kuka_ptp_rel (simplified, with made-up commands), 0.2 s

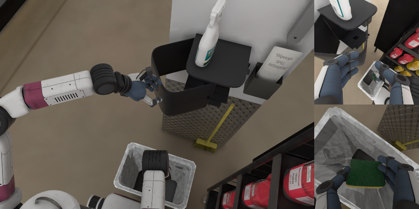R joints 86 -15 -7 90 155 -26 -89, 468 -144 752, 30 18 -94, 63 -77 6, 66, tips 0 -48 145, 23 35 147, 0 35 147, -23 42 147. L joints 135 13 63 79 -44 -43 88, 601 -85 1415, 40 -58 -71, -82 -57 0, 39, tips 0 29 145, 23 -28 146, 0 -28 146, -23 -28 146. Torso joints 359. Camera 197 -211 2177, 42 13 -90, 31 -95 1

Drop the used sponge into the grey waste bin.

R: PTP_REL {A1 -2.12, A2 0.01, A3 0.84, A4 -1.83, A5 2.74, A6 0.86, A7 -2.71}
R: GRIP(62.2)
L: PTP_REL {A1 0.01, A2 0.03, A3 -0.01, A4 0.05, A5 0.00, A6 0.02, A7 0.00}
